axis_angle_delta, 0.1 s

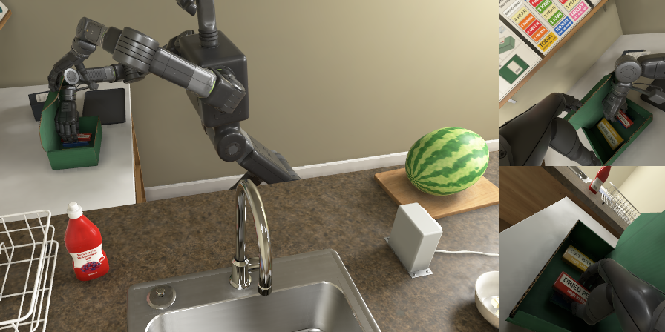R 514 -154 873, 1 0 -100, 23 97 1, 31, tips 15 22 124, 20 68 125, 4 68 125, -13 68 122, -27 64 109. L 472 -61 1117, -1 -2 -100, -93 37 0, 96, tips 15 12 123, 21 -105 124, 5 -103 126, -12 -107 121, -28 -104 103. Base. Camera 391 1363 1740, -30 -75 -59, -93 36 2

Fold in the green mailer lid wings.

right position: -0.2 -0.1 -1.2; rotation: -0.53 0.84 0.09 0.6; gripper: 1.6; thumb: 0.1 1.9 -0.4; index: 0.1 -1.0 -0.3; middle: 0.0 -0.5 -0.2; ring: 0.1 -0.2 -0.1; little: 0.0 0.0 0.0
left position: 2.4 4.9 0.8; rotation: -0.88 0.35 0.32 6.3; thumb: 0.0 0.0 0.1; index: 0.0 0.0 0.0; middle: -0.1 -0.2 0.0; little: 0.0 0.1 0.1
base: 0.0 0.0 0.0
